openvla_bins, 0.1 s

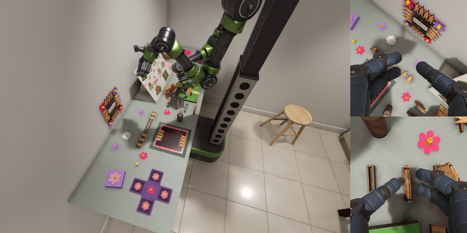R 24 -129 1186, -28 87 39, -95 -32 2, 20, tips 0 -19 145, 12 18 146, -12 18 146. L -185 -233 820, -54 64 55, -33 -76 57, 20, tips 0 19 145, 12 -18 147, -12 -18 147. Base. Camera 935, 5 -61 -79

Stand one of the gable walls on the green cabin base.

128 130 131 128 128 128 41 128 128 128 128 128 128 128 128 128 128 128 128 128 128 128 40 128 128 128 128 128 128 128 128 128 128 128 128
